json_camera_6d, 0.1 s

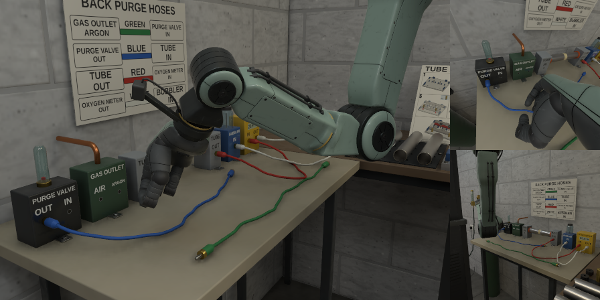R -141 97 692, -34 94 -4, -26 -6 96, 10, tips 22 36 129, 23 77 130, 8 52 89, -14 48 80. Base. Camera 1207, -1 -97 -25
{"arm": {"position": [-0.141, 0.097, 0.692], "rotation": [-0.903, -0.341, -0.262, -0.258, -0.056, 0.964], "gripper": 0.010, "thumb": [0.022, 0.036, 0.129], "index": [0.023, 0.077, 0.130], "middle": [0.008, 0.052, 0.089], "ring": [-0.014, 0.048, 0.080]}, "base": [0.000, 0.000, 0.000]}

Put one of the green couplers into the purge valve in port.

{"arm": {"position": [-0.114, 0.102, 0.694], "rotation": [-0.864, -0.304, -0.402, -0.398, -0.077, 0.914], "gripper": 0.010, "thumb": [0.022, 0.036, 0.129], "index": [0.023, 0.078, 0.130], "middle": [0.008, 0.052, 0.090], "ring": [-0.014, 0.048, 0.080]}, "base": [0.000, 0.000, -0.001]}
